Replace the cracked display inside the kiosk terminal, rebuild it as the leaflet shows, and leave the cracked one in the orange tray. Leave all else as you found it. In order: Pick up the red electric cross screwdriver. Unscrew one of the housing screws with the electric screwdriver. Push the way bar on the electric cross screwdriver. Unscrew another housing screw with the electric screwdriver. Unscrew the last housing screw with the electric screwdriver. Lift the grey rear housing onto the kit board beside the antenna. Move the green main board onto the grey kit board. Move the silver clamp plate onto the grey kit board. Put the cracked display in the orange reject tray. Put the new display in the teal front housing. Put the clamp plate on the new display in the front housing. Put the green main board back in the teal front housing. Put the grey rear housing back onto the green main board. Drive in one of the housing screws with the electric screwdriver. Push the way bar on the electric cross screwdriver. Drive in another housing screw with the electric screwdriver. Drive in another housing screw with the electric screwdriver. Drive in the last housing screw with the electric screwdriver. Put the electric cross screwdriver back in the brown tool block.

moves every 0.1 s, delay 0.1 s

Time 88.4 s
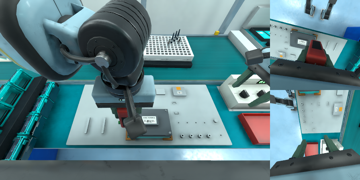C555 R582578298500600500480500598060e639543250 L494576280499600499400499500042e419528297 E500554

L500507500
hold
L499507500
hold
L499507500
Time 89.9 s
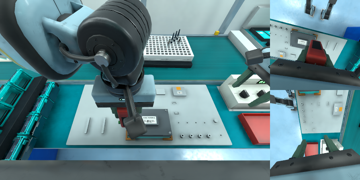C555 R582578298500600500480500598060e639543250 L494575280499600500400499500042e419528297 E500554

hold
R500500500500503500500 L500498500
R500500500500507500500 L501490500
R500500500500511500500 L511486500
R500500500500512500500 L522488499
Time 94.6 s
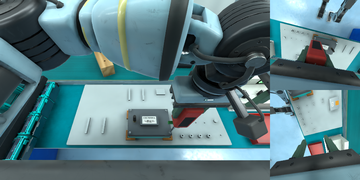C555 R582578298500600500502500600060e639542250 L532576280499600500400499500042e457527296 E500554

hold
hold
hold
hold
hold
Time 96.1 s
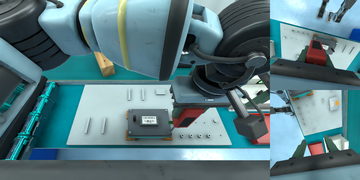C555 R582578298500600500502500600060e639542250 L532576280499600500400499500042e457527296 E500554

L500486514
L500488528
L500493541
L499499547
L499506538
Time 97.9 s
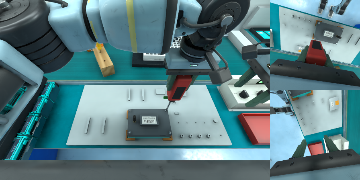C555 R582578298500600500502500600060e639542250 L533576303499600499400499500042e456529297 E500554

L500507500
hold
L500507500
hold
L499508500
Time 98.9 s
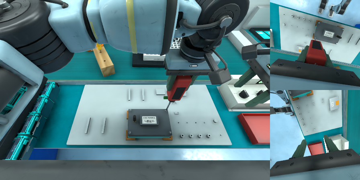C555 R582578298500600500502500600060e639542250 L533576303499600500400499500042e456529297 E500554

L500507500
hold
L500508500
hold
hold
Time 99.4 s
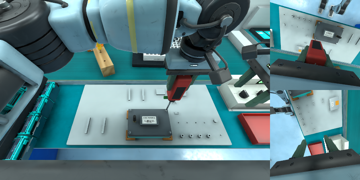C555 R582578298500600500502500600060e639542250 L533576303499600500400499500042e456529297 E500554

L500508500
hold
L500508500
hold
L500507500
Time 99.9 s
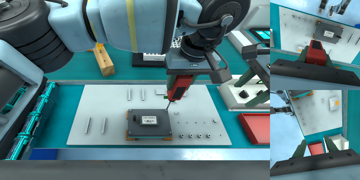C555 R582578298500600500502500600060e639542250 L533576303499600500400499500042e456529297 E500554

hold
L500508500
hold
hold
L500508500
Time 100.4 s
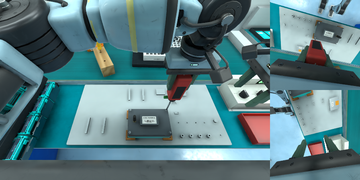C555 R582578298500600500502500600060e639542250 L533576303499600500400499500042e456529297 E500554

hold
L499508500
hold
hold
L500507500
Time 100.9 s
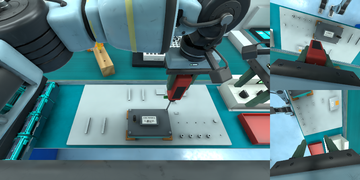C555 R582578298500600500502500600060e639542250 L533576303499600500400499500042e456529297 E500554

L500508500
hold
hold
L500499500
L500488500
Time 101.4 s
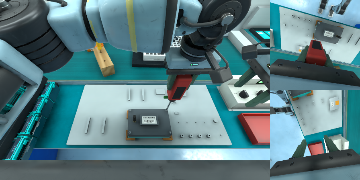C555 R582578298500600500502500600060e639542250 L533576303499600500400499500042e456529297 E500554

L500473500
L498462499
L491456497e494473495
L482456495e484466494
L468468492e468474498
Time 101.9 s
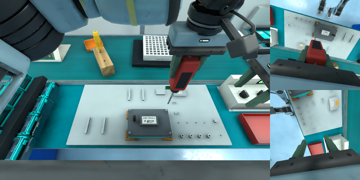C555 R582578298500600500502500600060e639542249 L530558302498600499400498500042e455520295 E500554

R497500499 L455482489
R485505499 L448491488e447491501
R472509498 L447494488e446488496
R460513496 L447494487e447491493
R452515495 L448495487e447499492
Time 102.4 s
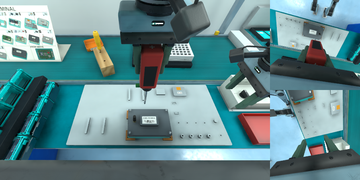C555 R574580297500600500502500600060e637543254 L505551296499600500400499500042e432510294 E500554

R449516495 L448495487e449503490
R448516494 L447495488e449505487
R448516494500500501500 L447495487500501500500e450505483
R448516495 L447495487e450506479
R448516495 L447495487e450507475
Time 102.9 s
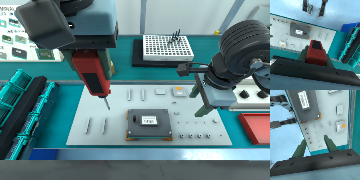C555 R545589294500600500502500600060e621548275 L476548289499600500400499500042e404511287 E500554

R448516495 L447495487e452507471
R449515494 L447495488e453502463
R452516494 L447495487e455504459
R464517496 L447495487e458511459
R477517498 L448495488e463514459
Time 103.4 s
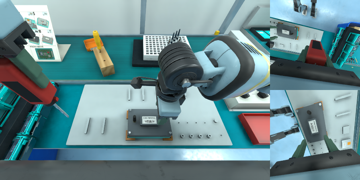C555 R520597291501600500502500600060e597554291 L450545283499600500400499500042e378514269 E500554

R489511499 L451495488
L453495488
L459496490
L467497493500500500500e484511470
L482498496e492503481
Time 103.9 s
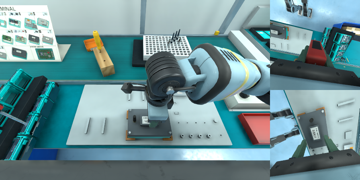C555 R514602291500600500502500600060e591557293 L422543276499600499400499500042e361523248 E500554

L494498499
hold
hold
hold
hold
R499510501500499500500
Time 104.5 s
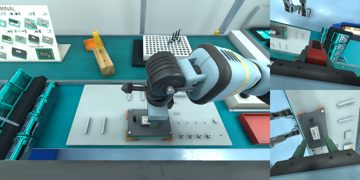C555 R514602291500600500501500600060e591557293 L419543276499600499400499500042e359524243 E500554

R497519503499499500500
R497522504499499500500
R497521504
R498519501500499501500
R499515500
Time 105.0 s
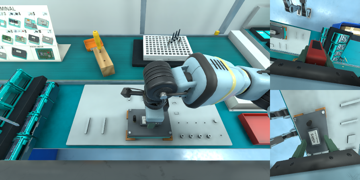C555 R513610292500600499500501600060e590561292 L419543276499600499400499500042e359524243 E500554

R501508500500500500500
R501502500
hold
R500500500500500500472
hold
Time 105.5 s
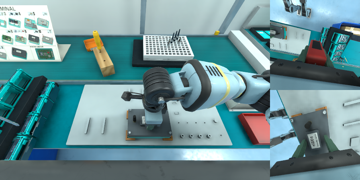C555 R513614292500600499499501600060e590564292 L419543276499600499400499500042e359524243 E500554

hold
hold
hold
hold
R500496502
R500492502
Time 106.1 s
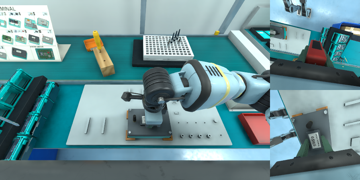C555 R513614292500600499499501600041e590564292 L419543276499600499400499500042e359524243 E500554

R500493502
hold
R500499500
hold
hold
R500494500
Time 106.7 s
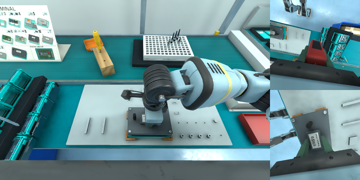C555 R513612292500600499499501600041e590562292 L419543276499600499400499500042e359524243 E500554

R500489499
R500487499
R498487500
R489486500
R477486500
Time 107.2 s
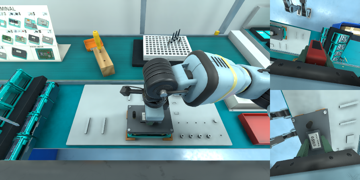C555 R512607292500600499500501600041e590560293 L419543276499600499400499500042e359524243 E500554

R464491499
R455497499
R451499499
R450499500
R451500499
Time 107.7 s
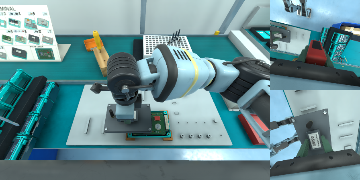C555 R490604292500600499499501600041e569558298 L419543276499600499400499500042e359524243 E500554

R452500499
R454502499500500501500
R458506499
R473516500
R488526500
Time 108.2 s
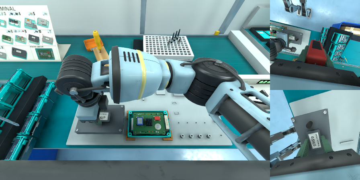C555 R465606291500600499499501600041e544557296 L419543276499600499400499500042e359524243 E500554

R497529500
R500526501
R500519500
R500512500
hold
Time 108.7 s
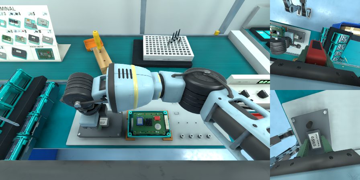C555 R464619292500600499499501600041e541564294 L419543276499600499400499500042e359524243 E500554

R501501500
hold
hold
R500499500
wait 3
R500500500500500500514
R500500500500500500512
hold
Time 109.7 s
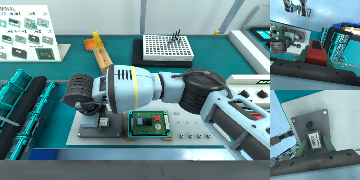C555 R464619292500600499499501600055e541564294 L419543276499600499400499500042e359524243 E500554

hold
R500498500
R501493500
R502484500
R504471500
R512466500500500500493
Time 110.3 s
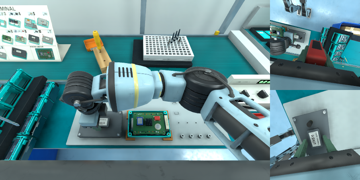C555 R464616292499600499499501600053e542563294 L419543276499600499400499500042e359524243 E500554

R529475500
R544486501
R550495501
R551499501
R551501500
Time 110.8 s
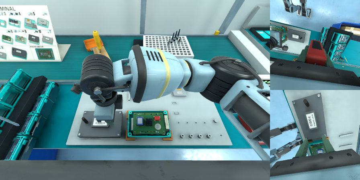C555 R481605292499600500499500600046e558558298 L419543276499600499400499500042e359524243 E500554

R551501500
R550501500500500499500
R544503500
R532508501
R519510501
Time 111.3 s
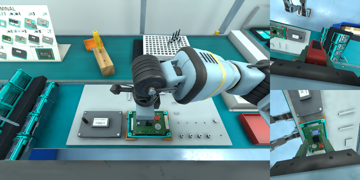C555 R508605292499600499500501600046e585559295 L419543276499600499400499500042e359524243 E500554

R508506500
hold
hold
hold
hold
R500512500
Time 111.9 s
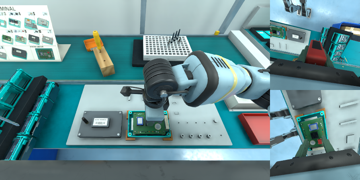C555 R513608292500600499499501600046e590560293 L419543276499600499400499500042e359524243 E500554

R500524500
R500526500
R500520500
R500511500
hold
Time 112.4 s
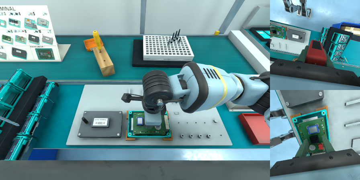C555 R513617292500600499499501600046e590565291 L419543276499600499400499500042e359524243 E500554

hold
R500500500500500500476
hold
hold
hold
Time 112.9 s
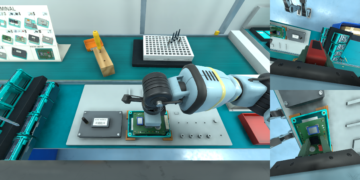C555 R513619292500600499499501600030e590566291 L419543276499600499400499500042e359524243 E500554

hold
hold
R500492502501500500490
R500484503
R498481511
R496484521
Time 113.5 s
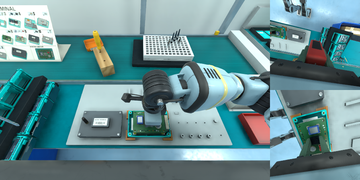C555 R513616292500600499499501600029e590564291 L419543276499600499400499500042e359524243 E500554

R494490533
R492496542
R490499545
R491500546500500501500
R491500546
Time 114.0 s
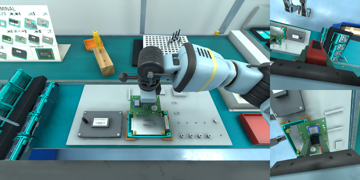C555 R509611311500600499499501600029e584560294 L419543276499600499400499500042e359524243 E500554

R491501543
R493510533
R496519522
R498525510
R499524503
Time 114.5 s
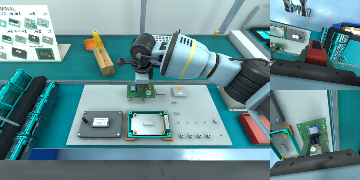C555 R505614330500600499499501600029e575560297 L419543276499600499400499500042e359524243 E500554

R500519500
R500511499
R500505500
hold
hold
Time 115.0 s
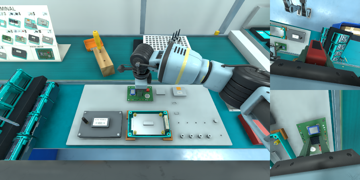C555 R505624332499600499499501600029e573564296 L419543276499600499400499500042e359524243 E500554

R500501500500500500515
R500501500500500500512
hold
hold
R500497499
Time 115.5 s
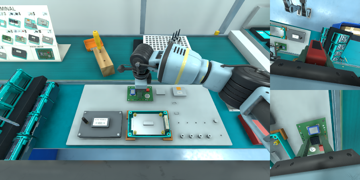C555 R505624332500600499499501600041e573564296 L419543276499600499400499500042e359524243 E500554

R500491500
R501480500
R501469500
R502465493500500500540
R504468480500500500540
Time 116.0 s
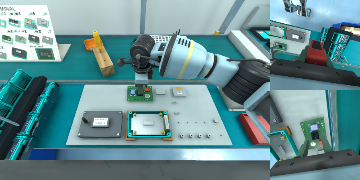C555 R505614331499600499499501600044e574560297 L419543276499600499400499500042e359524243 E500554

R506477468500500500539
R508490460
R509499455
R509501454
R509501455
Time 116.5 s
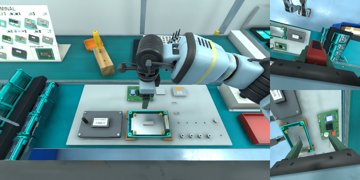C555 R509606312499600500499500600090e584557295 L419543276499600499400499500042e359524243 E500554

R509501456e512503495
R507504463e509503496
R505509475e505505497
R503510486
R501506494
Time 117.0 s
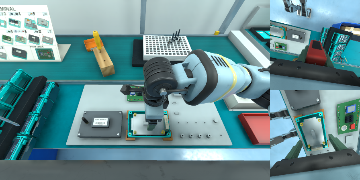C555 R513608293499600499499501600090e590560293 L419543276499600499400499500042e359524243 E500554

hold
hold
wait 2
R500508500500500499460
R500517500500500499460
R500521500500500500460
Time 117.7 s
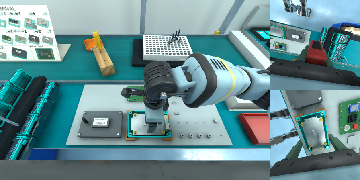C555 R513610292500600499499501600089e590561292 L419543276499600499400499500042e359524243 E500554

R500520501501500500460
R500519500500500500468
R500518500
R500511500
R500503500
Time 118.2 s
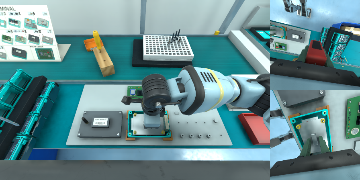C555 R513621292500600499499501600028e590567291 L419543276499600499400499500042e359524243 E500554

hold
R500500500501500500481
hold
hold
hold
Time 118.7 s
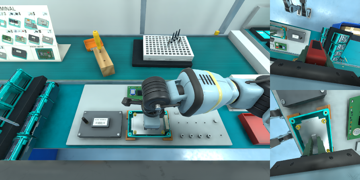C555 R512622292500600499499501600016e590567291 L419543276499600499400499500042e359524243 E500554

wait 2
R500495501
R500491501
R500488501
R500487501
R500487501
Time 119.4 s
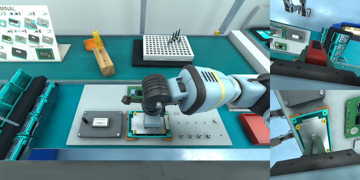C555 R512618292500600499499501600015e590566291 L419543276499600499400499500042e359524243 E500554

R499488502
R492487506
R484486511
R476490517
R471497521
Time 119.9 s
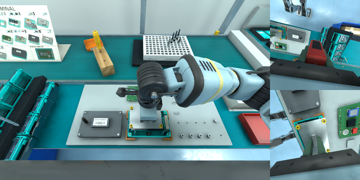C555 R508612295500600500499500600015e586562293 L419543276499600499400499500042e359524243 E500554

R468499523
R468499522500500501500
R468500522
R468500522
R468500523
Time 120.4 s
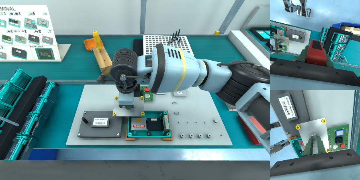C555 R490612308500600499499501600015e569561297 L419543276499600499400499500042e359524243 E500554

R468499523500500500500
R468500522
R469502521
R476512517
R484522512
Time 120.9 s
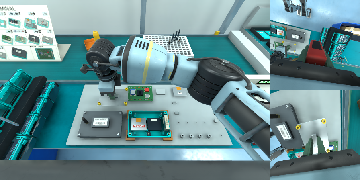C555 R473612320500600499499501600015e548558297 L419543276499600499400499500042e359524243 E500554

R493528506
R498527502
R500520500
R500513500
R500506500
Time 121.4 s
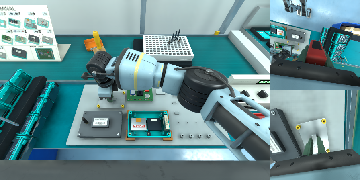C555 R470625322500600500499500600015e542563294 L419543276499600499400499500042e359524243 E500554

hold
hold
R500501499500500500515
R500501499500500500512
hold
hold
